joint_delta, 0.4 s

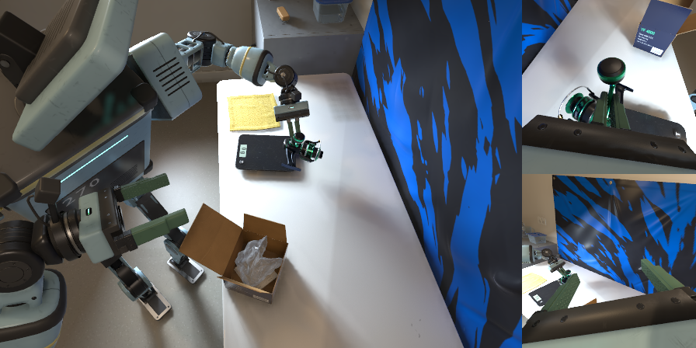R joints 82 18 -26 134 -118 68 -4, 417 11 514, 38 92 -7, 86 -33 40, 110. L joints -34 52 53 108 -66 58 -78, 328 524 140, 61 -48 -63, -71 -69 -16, 8. Torso joints 423. Camera 690 -99 930, -37 45 -81, 77 64 0

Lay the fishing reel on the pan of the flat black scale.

R501500500500500501501500 L426365576562519565429492
